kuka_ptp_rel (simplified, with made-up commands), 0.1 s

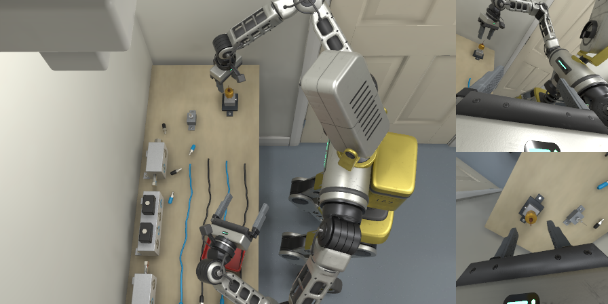R joints -49 139 31 96 -59 62 60, 468 -291 149, 0 0 -100, 49 87 0, 60. L joints 18 47 5 116 -39 88 -27, 304 176 314, -25 -97 -7, -89 20 41, 110. Torso joints 392. Base. Camera 210 546 1559, 13 -38 -92, -98 -21 -5

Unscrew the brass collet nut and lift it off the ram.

R: PTP_REL {A1 -1.43, A2 0.17, A3 -0.61, A4 0.21, A5 -0.77, A6 -1.92, A7 0.39}
R: GRIP(43.2)
L: PTP_REL {A1 -0.08, A2 0.02, A3 0.10, A4 0.07, A5 0.04, A6 0.00, A7 0.00}
